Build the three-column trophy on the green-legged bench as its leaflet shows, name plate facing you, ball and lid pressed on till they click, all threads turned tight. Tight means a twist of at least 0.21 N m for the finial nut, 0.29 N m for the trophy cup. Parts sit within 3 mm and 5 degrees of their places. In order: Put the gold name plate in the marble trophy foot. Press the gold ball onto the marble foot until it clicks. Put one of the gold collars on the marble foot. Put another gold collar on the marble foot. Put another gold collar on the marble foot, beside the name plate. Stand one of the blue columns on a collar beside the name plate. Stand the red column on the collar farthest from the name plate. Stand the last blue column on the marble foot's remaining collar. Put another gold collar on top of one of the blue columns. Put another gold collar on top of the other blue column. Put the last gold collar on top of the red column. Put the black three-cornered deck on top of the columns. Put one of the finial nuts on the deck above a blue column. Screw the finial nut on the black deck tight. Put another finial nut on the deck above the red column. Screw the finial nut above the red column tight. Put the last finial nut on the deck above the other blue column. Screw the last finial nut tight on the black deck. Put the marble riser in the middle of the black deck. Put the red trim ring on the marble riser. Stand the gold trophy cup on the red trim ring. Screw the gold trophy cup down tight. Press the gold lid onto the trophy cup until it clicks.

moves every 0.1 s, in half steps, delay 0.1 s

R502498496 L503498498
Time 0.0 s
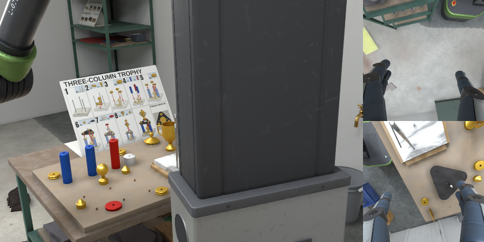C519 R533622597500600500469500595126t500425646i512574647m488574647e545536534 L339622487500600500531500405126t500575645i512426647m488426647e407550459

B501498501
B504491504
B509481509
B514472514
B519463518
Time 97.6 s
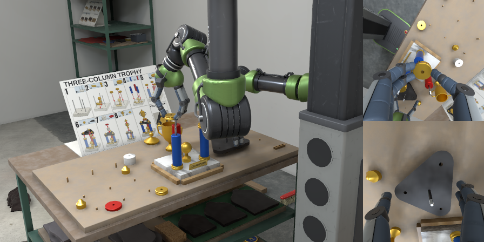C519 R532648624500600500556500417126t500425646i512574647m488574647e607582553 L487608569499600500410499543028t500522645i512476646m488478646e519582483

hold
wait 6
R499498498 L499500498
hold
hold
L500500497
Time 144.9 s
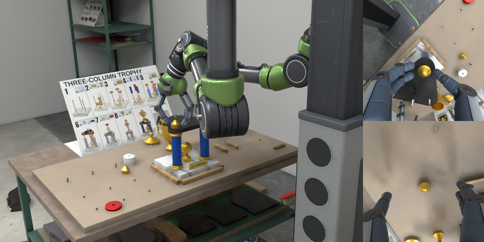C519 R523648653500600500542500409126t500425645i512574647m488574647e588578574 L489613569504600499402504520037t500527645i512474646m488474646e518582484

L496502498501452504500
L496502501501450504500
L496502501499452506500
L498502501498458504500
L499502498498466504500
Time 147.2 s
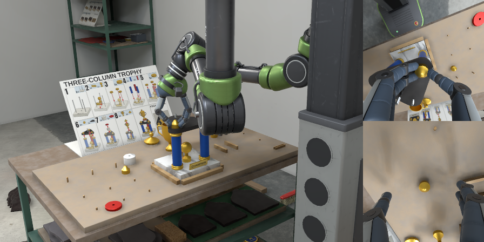C519 R523648653500600500542500409126t500425645i512574647m488574647e588578573 L488614569500600500401500487016t500515643i512482646m488483645e517582490

L503496498501568502500
L503496498501570502500
L503496498501570502500
L503496498500570500500
L502496499500570500500
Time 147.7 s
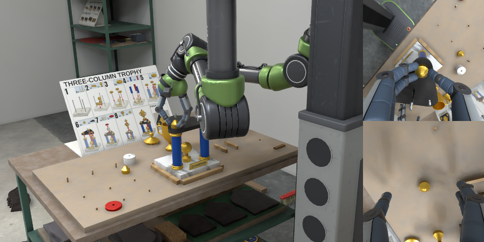C519 R523648653500600500542500409126t500425645i512574647m488574647e588578573 L488614569500600500405500533016t500515643i512482646m488483645e518582482

L502496499500570500500
L502496496501570502500
L502496496503568500500
L502496496503556500500
L500496497501542502500
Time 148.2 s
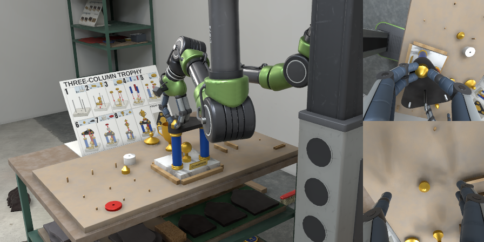C519 R523648653500600500542500409126t500425645i512574647m488574647e588578573 L488614570500600500429500571016t500516643i512482646m488483645e520582476

L500496497501532502500
L500496497500528500500
L499496496500526500500
L499496496500524500500
L500498497500500500500
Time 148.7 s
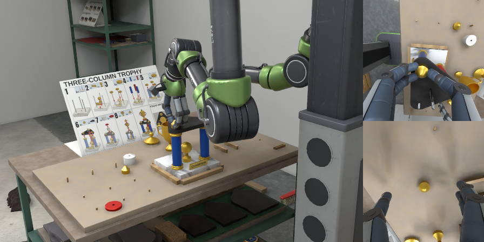C519 R523648653500600500542500409126t500425645i512574647m488574647e588578574 L489614570500600500446500584016t500515643i512482646m488483645e521581475

hold
L500498497500490500500
hold
hold
Lt500478489i500521491m500519492
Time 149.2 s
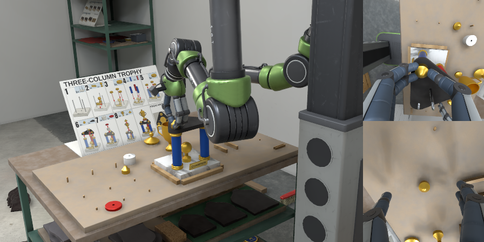C519 R523648653500600500542500409126t500425645i512574647m488574647e588578574 L488614570500600500444500583016t500515643i512482646m488483645e521581475

Lt500490496i500510497m500509497
Lt500501500i500499500m500499500
Lt500502500i500498500m500498500
Lt500502500i500497500m500497500
Lt500503500i500497500m500497500
Lt500506500i500495500m500495500
Lt500507501m500494500
L502500499m500496501
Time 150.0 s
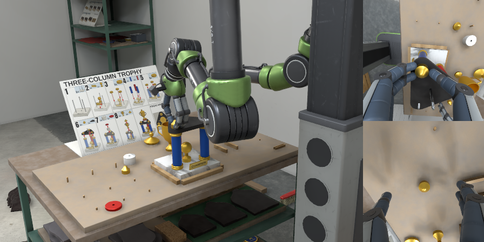C519 R523648653500600500542500409126t500425645i512574647m488574647e588578574 L488614570500600500444500583026t500521644i512477646m488478646e521581475

Lt500504502
Lt500502501
L499484496
L497464492500498500500
L476460478500486500500i500499501
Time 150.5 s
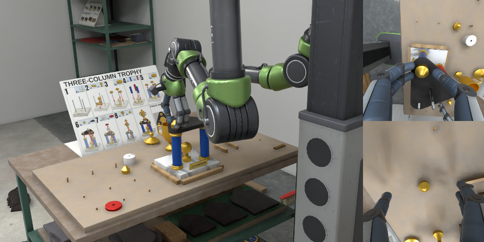C519 R523648653500600500542500409126t500425645i512574647m488574647e588578574 L488613569500600500444500583036t500527645i512475646m488474647e521581475

L454474459500474500500
L427500457500462500500
L414524466499454498500
L412544487498452501500
L416558506498450501500
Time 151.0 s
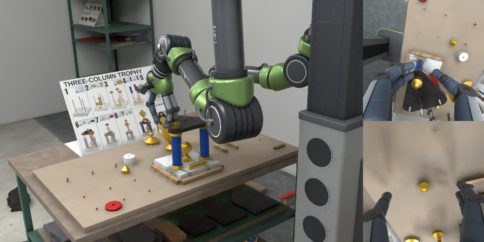C519 R523648653500600500542500409126t500425645i512574647m488574647e588578574 L477612564501600500429501570036t500527645i512473647m488474647e523581475

L422568522500450503500
L428572530501450502500
L431574535501450502500
L434574535501450502500
L434576535500450503500
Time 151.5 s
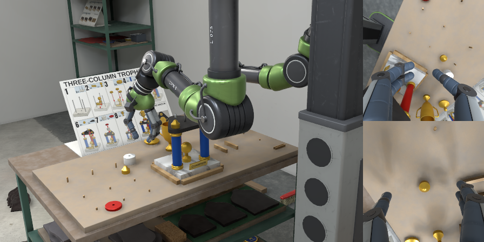C519 R523648653500600500542500409126t500425645i512574647m488574647e588578574 L462625569501600500409501542036t500527645i512474647m488474647e519582485

L432576536500450503500
L432576536500452503500
L434574535501454502500
L447570529501462502500
L462564520501470502500
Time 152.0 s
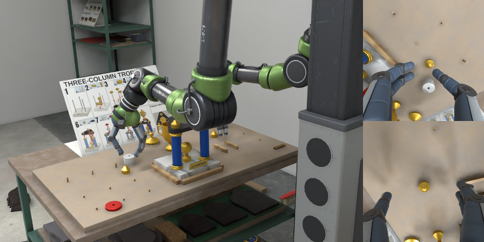C519 R523648653500600500542500409126t500425645i512574647m488574647e588578573 L449640576501600500401501511036t500527645i512474647m488474647e511582498

L478546511
L491526504
L497510500
hold
hold
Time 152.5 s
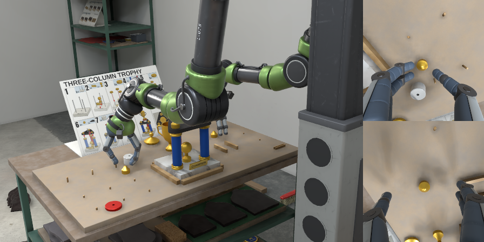C519 R523648653500600500542500409126t500425645i512574647m488574647e588578573 L445648578500600500400500501036t500527645i512474647m488474647e508580505

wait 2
L502514499
L502528499
L502540499
L502540499
L502530499
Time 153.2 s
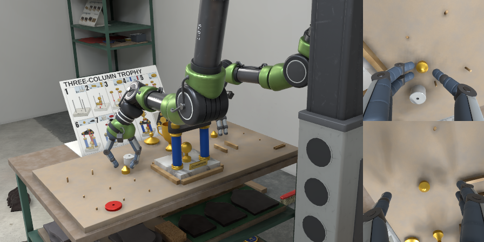C519 R523648653500600500542500409126t500425645i512574647m488574647e588578573 L445651578500600500400500501036t500527645i512474647m488474647e507580505

hold
hold
hold
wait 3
Lt500495500i500506500m500505500
hold
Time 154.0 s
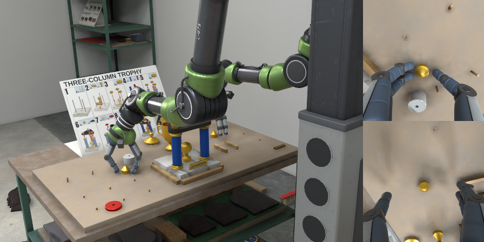C519 R523648653500600500542500409126t500425645i512574647m488574647e588578573 L445655578500600500400500501036t500527645i512474647m488474647e507580506

Lt500495500i500506500m500505500
Lt500495500i500506500m500505500
Lt500495500i500506500m500505500
Lt500495500i500506499m500505500
Lt500501500i500501499m500502500
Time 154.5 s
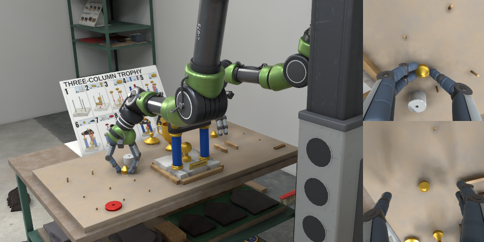C519 R523648653500600500542500409126t500425645i512574647m488574647e588578573 L445655578500600500400500501022t500520646i512481647m488481647e507580506

Lt500495498i500505498m500504499
Lt500490496i500509497m500507497
Lt500486494i500511496m500510496
L502490499t500487495
L504474499
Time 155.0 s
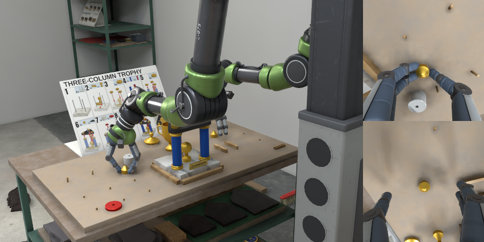C519 R523648653500600500542500409126t500425645i512574647m488574647e588578573 L445655578500600500400500501019t500518645i512482647m488483646e507580506

L515450504i500511496
L533426511
L550406518500498500500
L565394525
L574388528
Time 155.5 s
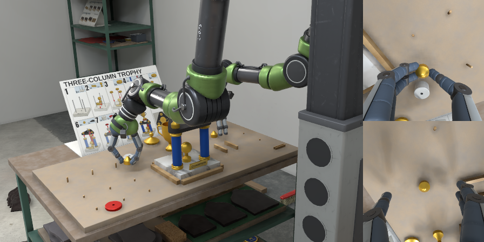C519 R523648653500600500542500409126t500425645i512574647m488574647e588578573 L449646580500600500400500501019t500518645i512482647m488482646e509581504

L578386530
L581386530
L581386530
L585388533
L591394533
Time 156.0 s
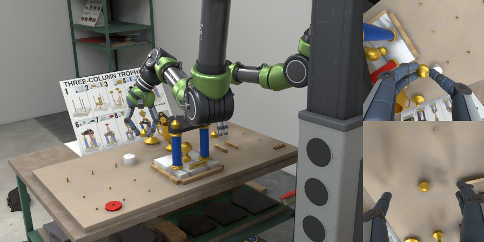C519 R523648653500600500542500409126t500425645i512574647m488574647e588578573 L463624585499600500400499500019t500518645i512482647m488482646e511581505

L599408535
L608426533
L599456528
L576492520
L547512511
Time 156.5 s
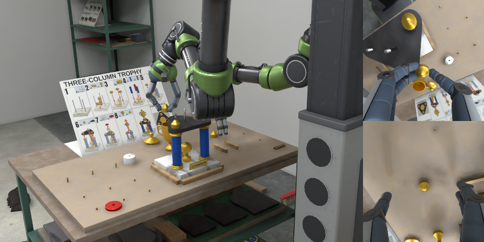C519 R523648653500600500542500409126t500425645i512574647m488574647e588578573 L482607592499600500400499500019t500518645i512482647m488482646e514580511

L522516504
L510508500500500500500
L503504498
hold
hold
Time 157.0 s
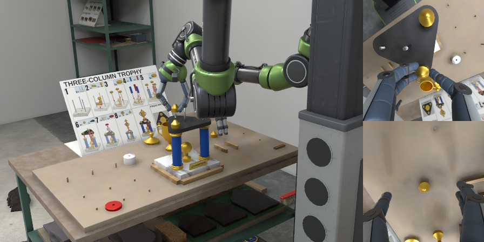C519 R523648653500600500542500409126t500425645i512574647m488574647e588578573 L488609593500600500400500500019t500518645i512482647m488482646e515579511

hold
hold
R500500497t500509501i500492500m500492500
R500506497t500513501i500488500m500488500 L500500497500500497500
R500510497t500512500i500489499m500489499 L500502497
R502514499t500510499i500490499m500490499 L500502497499500496500
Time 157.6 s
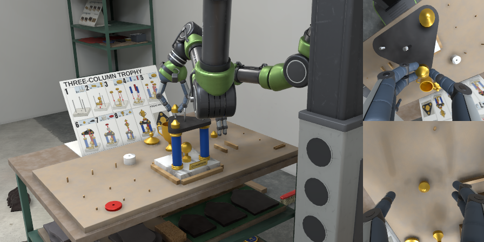C519 R523649653500600500542500409112t500435646i512564647m488564647e588578573 L488609593500600500400500500019t500518645i512482647m488482646e515579511

R502514499t500510499i500489499m500489499 L500504497
R502514499t500511500i500488500m500488500 L500504497499500496500
R500514497t500512500i500487500m500487500 L500506497
R499514498t500512500i500487500m500487500 L500508497
R500514497t500512500i500488500m500488500 L500512497
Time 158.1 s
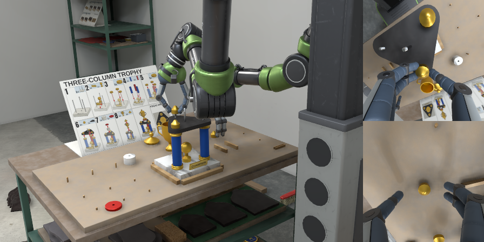C519 R523652653500600500542500409078t500452646i512547646m488547646e588577574 L488611593503600499400503500019t500518645i512482647m488482646e515579511

R502514499t500512500i500488500m500488500 L500514497
R502512499t500512500i500488500m500488500 L500514497
R502512499t500512500i500488500m500488500 L500514497
R500510497t500504500i500497500m500497500 L502512499
Rt500502500i500498500m500498500
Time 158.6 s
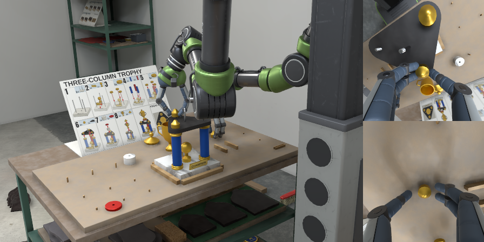C519 R523655653500600500542500409042t500470646i512529646m488529646e587577575 L488614593503600500400503500019t500518645i512482647m488482646e515580510

Rt500503500i500498500m500498500 L500504497
Rt500509498i500493499m500493499
Rt500502500i500499500m500499500 L500498497
R500498500t500506498i500495499m500495499
Rt500509497i500492498m500492498
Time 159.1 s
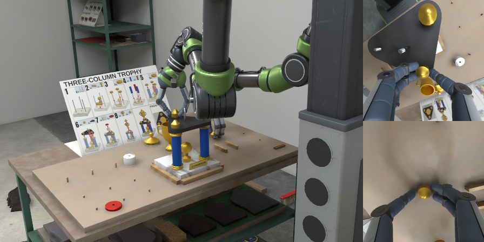C519 R523655653500600500542500409034t500475645i512526646m488526646e587577575 L488614593503600500400503500019t500518645i512483647m488483646e515580510

Rt500512497i500490498m500490498
Rt500508498
Rt500507499i500494499m500494499 Lt500489496m500510496
Rt500488503i500509502m500508502
Rt500486503i500510502m500510502
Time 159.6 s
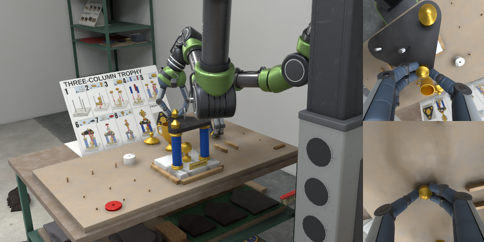C519 R523655653500600500542500409019t500483643i512519645m488519645e587577575 L488614593503600500400503500019t500518645i512483647m488483646e515580510

Rt500485503i500511502m500511502 Lt500494498i500506498m500505498
Rt500496501i500503501m500503501 Lt500499500i500501500m500500501
Rt500502500i500499500m500499500 Lt500501500i500498500m500499500
Lt500503500i500497500m500497500
Lt500504500i500496500m500496500
Rt500502499 Lt500507500i500493500m500493500
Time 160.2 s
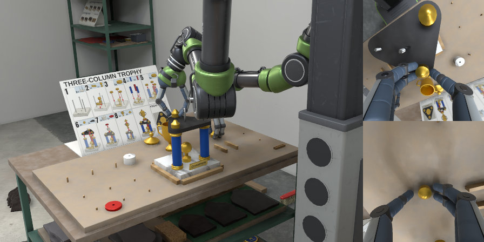C519 R523655653500600500542500409038t500472646i512527647m488527647e587577575 L488614593503600499400503500025t500521645i512479647m488479646e515580510

Lt500505500m500495500
hold
Li500499500
Lt500501501m500499500
L513496511500500497500
L535490532
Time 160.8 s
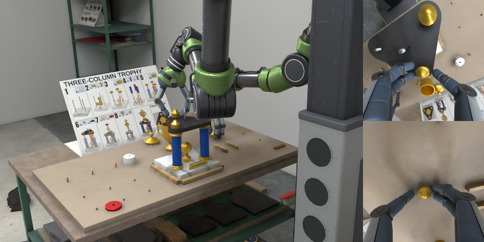C519 R523655653500600500542500409036t500473645i512527647m488527647e587577575 L488614593503600499400503500036t500527645i512474647m488474647e515580510

L561488537502500496500
L581490520
L577494487
L556498448t500496499
L514498431499498498500
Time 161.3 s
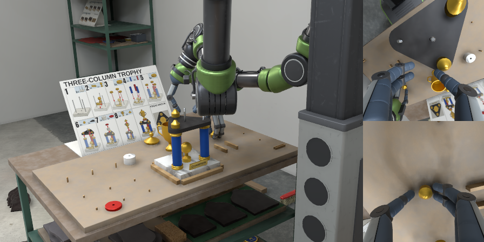C519 R523655653500600499542500409036t500473645i512527647m488527647e587577575 L499612597504600500400504500038t500529646i512474647m488474647e517579514

L468500435
L437498467
L428500510
L449500546t500503501
L489500570t500505501
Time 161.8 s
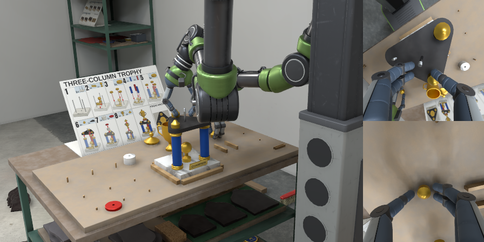C519 R523655652500600500542500409036t500473645i512526647m488527647e587577575 L493612589505600499400505499032t500523645i512474647m488474647e516580507

L531500564501500502500t500505501
L567500535t500499500
L576498492t500496499
L558498451t500494499
L519500430500498500500t500493499
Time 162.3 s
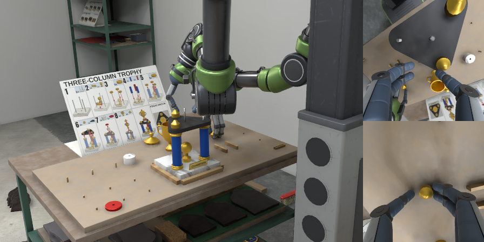C519 R523655653500600499542500409036t500473645i512527647m488527647e587577575 L499612597505600500400505499040t500531646i512474647m488474647e516579514

Rm500499500 L468500432
L437500467t500499500
L428500510
L449500546t500503501
L489500570t500504501
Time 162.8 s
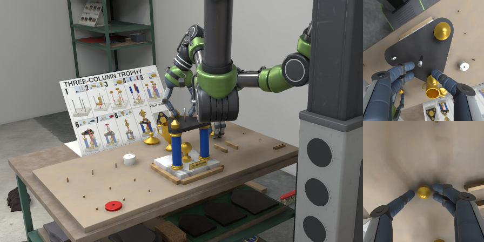C519 R523655652500600500542500409036t500473645i512526647m488526647e587577575 L493612589505600500400505498033t500524645i512474647m488474647e516580507

L532500565502500499500
L569500534
L576498492t500496499
L557498449
L517498431500498500500t500495499
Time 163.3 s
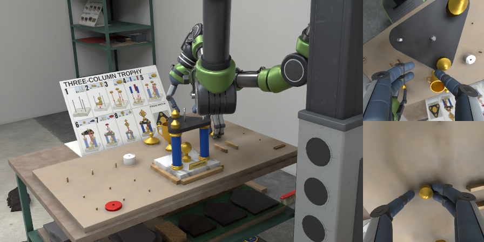C519 R523655653500600499542500409036t500473645i512526647m488526647e587577575 L499612597505600500400505498039t500529646i512474647m488474647e516579514

L471500432
L439500467t500499500
L430500509t500501500
L449500546
L487500568
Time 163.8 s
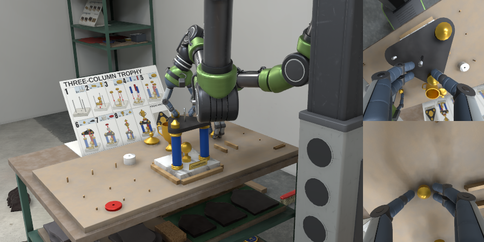C519 R523655652500600500542500409036t500473645i512526647m488526647e587577575 L492612590505600500400505496036t500526645i512474647m488474647e515580509

L531500567501500502500t500502501
L568500537
L576498492t500496500
L560498450t500494499
L519498430
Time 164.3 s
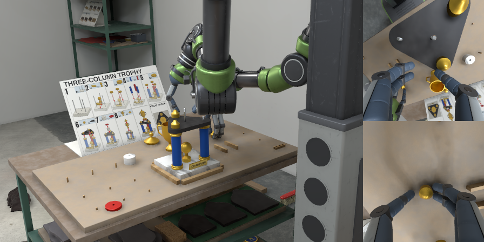C519 R523655653500600499542500409036t500473645i512526647m488526647e587577575 L499612598505600500400505497039t500530646i512474647m488474647e516579515

L471500432t500498499
L439498467t500500499
L428500510499498498500t500501500
L449500546500498500500
L487500568t500504502
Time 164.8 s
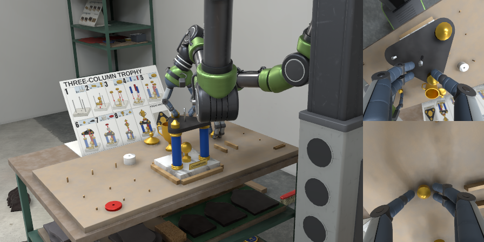C519 R523655652500600500542500409036t500473645i512526647m488526647e587577575 L493612589505600500400505496033t500524644i512474647m488474647e516580507

L531502564t500503501
L568502537
L577500494500500500500
L559498452t500495499
L521498430t500494499
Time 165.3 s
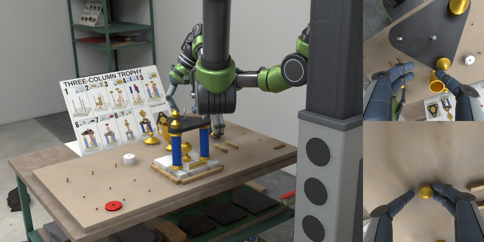C519 R523655653500600499542500409036t500473645i512526647m488526647e587577575 L499613598505600500400505496040t500530646i512474647m488474647e516578515

L473500431t500497500
L440500464t500499500
L429500507500498500500
L448500545500498500500t500503501
L484500570t500506501
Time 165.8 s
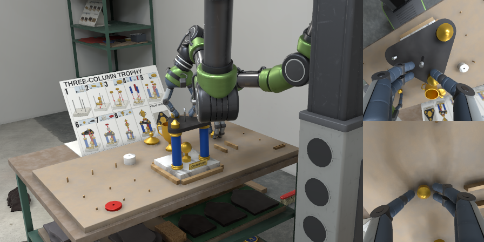C519 R523655652500600500542500409036t500473645i512526647m488526647e587577575 L493612589505600500400505494032t500522644i512474647m488474647e516580507

L529500568t500505501
L568502540
L576500497t500497500
L562498453t500495499
L521500430500498500500t500494499
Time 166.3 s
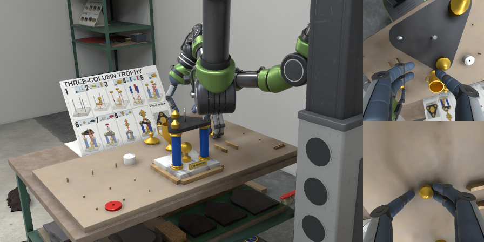C519 R523655653500600499542500409036t500473645i512527647m488526647e587577575 L499613598505600500400505494040t500531646i512474647m488474647e516578515

L474500433
L440500464t500499500
L429500507
L447500543t500503501
L484500570t500506501
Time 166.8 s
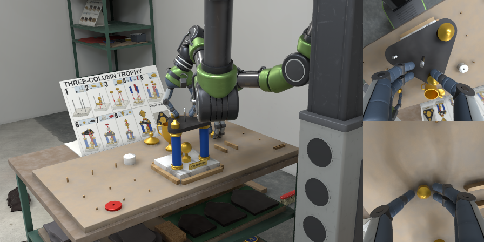C519 R523655652500600500542500409036t500473645i512526647m488526647e587577575 L493613589505600500400505493032t500523644i512474647m488474647e516580507

L529502568t500505501
L566504541500500500500
L576500497t500497500
L562498453t500495500
L521498430t500495500
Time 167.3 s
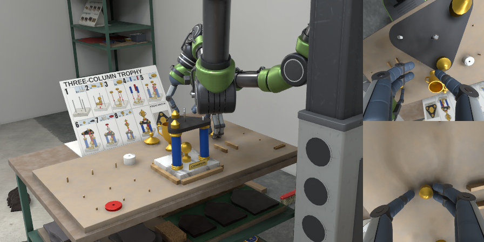C519 R523655653500600499542500409036t500473645i512527647m488526647e587577575 L499613598504600500400504493039t500530646i512474647m488474647e516578515

L474500433t500498500
L440500464502498499500t500499500
L427500505
L438500530t500503500
L457498536t500506501
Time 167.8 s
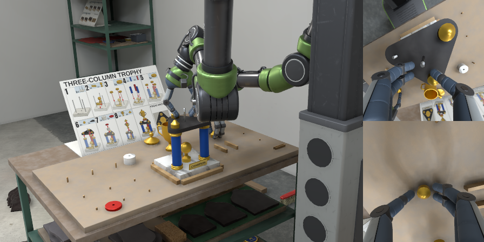C519 R523655652500600500542500409036t500473645i512526647m488526647e587577575 L493613589505600500400505492031t500522645i512474647m488474647e516580507

L477500526t500506501
hold
L500498500t500501500
Lt500499500
L502498496500500500500
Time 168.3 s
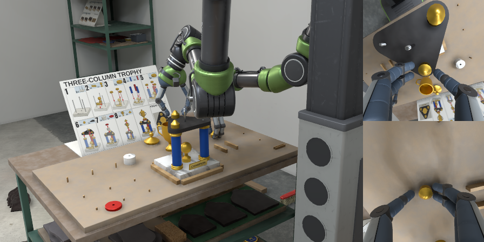C519 R523655653500600499542500409036t500473645i512526647m488526647e587577575 L489613593505600501400505492038t500529646i512474647m488474647e514579512

hold
hold
hold
hold
hold
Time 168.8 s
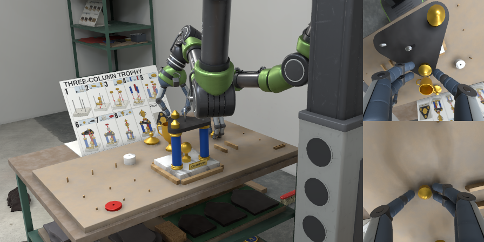C519 R523655653500600500542500409036t500473645i512526647m488526647e587577575 L489613593505600500400505492037t500528646i512474647m488474647e514579512

hold
L518498522
L536498540
L561498537
L575500512
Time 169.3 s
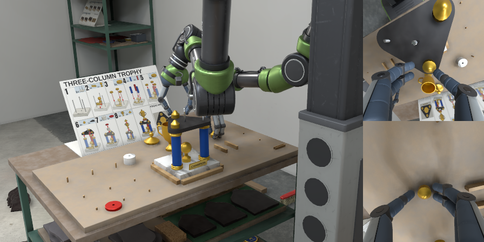C519 R523655653500600500542500409036t500473645i512526647m488526647e587577575 L492613597505600500400505492038t500529646i512474647m488474647e515579514

L568500471t500497499
L542500438t500496499
L494500430t500498500
L453498445
L431500486t500501500
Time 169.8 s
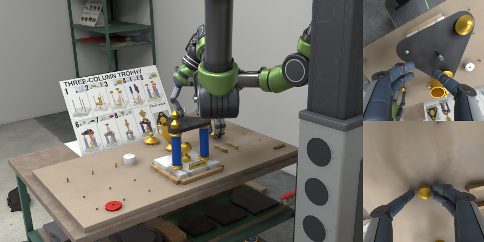C519 R524655653499600500542500409036t500473645i512526647m488526647e587577575 L500613591505600501400505492036t500527645i512474647m488474647e517580510

L431500525
L464500556t500505501
L503502572t500508502
L544504557t500510503
L570506529t500507502
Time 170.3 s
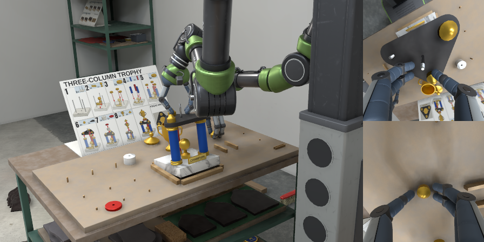C519 R523655652500600500542500409036t500473645i512526647m488526647e587577575 L493612595504600500401504490039t500531646i512477646m488474647e515578515

L568506488i500497501
L547506459t500494499i500493502
L499502447t500496500
L454500449502504499500t500501500i500498500
L430500481
